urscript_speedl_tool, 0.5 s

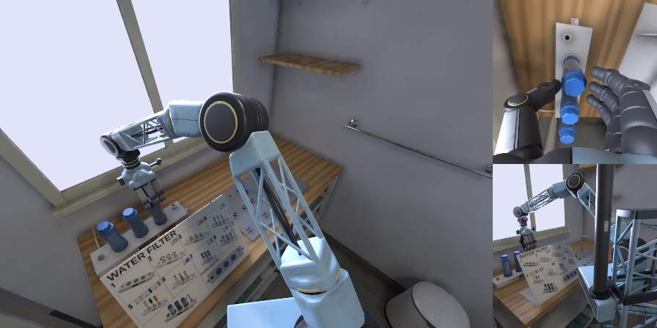R -409 618 515, 6 100 -6, 75 -8 -66, 50, tips 0 -38 176, 30 35 178, 0 35 178, -30 35 178. Base. Camera 1636, 0 64 77, 100 0 0

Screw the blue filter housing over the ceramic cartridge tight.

speedl(in_tool([-0.001, -0.003, 0.000, 0.00, 0.00, 0.04]), a=5)
rq_move(205)
set_thumb([0.000, 0.017, 0.000])
set_index([0.000, -0.017, 0.000])
set_middle([0.000, -0.020, 0.000])
set_ring([0.000, -0.017, 0.000])
set_base([0.000, 0.000, 0.000])
